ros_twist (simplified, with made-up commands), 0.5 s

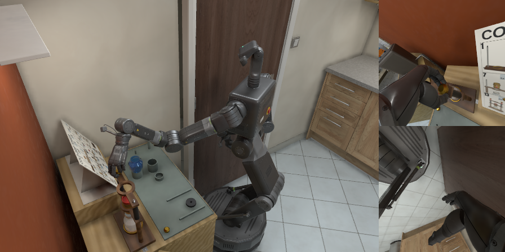R 92 -196 717, -81 -41 -42, 54 -26 -80, 96, tips 15 -12 123, 21 106 124, 4 106 125, -13 107 122, -28 104 102. L 347 706 1109, 1 -1 -100, 29 -96 1, 23, tips 13 -28 124, 24 -65 125, 6 -66 125, -10 -41 64, -21 -40 57. Base. Camera -422 1314 2055, 42 -68 -59, -85 -53 0

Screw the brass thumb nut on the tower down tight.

right_twist: {linear: {x: -0.001, y: 0.000, z: 0.000}, angular: {x: 0.00, y: 0.00, z: 0.00}}
right_gripper: {position: 0.096}
right_thumb: {thumb_x: 0.000, thumb_y: 0.000, thumb_z: 0.000}
right_index: {index_x: 0.000, index_y: 0.000, index_z: 0.000}
right_middle: {middle_x: 0.000, middle_y: 0.000, middle_z: 0.000}
right_ring: {ring_x: 0.000, ring_y: 0.000, ring_z: 0.000}
right_little: {little_x: 0.000, little_y: 0.000, little_z: 0.000}
left_twist: {linear: {x: -0.001, y: 0.000, z: -0.001}, angular: {x: -0.01, y: 0.00, z: -2.06}}
left_gripper: {position: 0.007}
left_thumb: {thumb_x: 0.001, thumb_y: -0.005, thumb_z: -0.002}
left_index: {index_x: 0.000, index_y: 0.003, index_z: -0.001}
left_middle: {middle_x: 0.000, middle_y: 0.005, middle_z: -0.001}
left_ring: {ring_x: 0.000, ring_y: 0.000, ring_z: -0.008}
left_little: {little_x: 0.000, little_y: -0.001, little_z: -0.005}
cmd_vel: {linear: {x: 0.000, y: 0.000}, angular: {z: 0.000}}
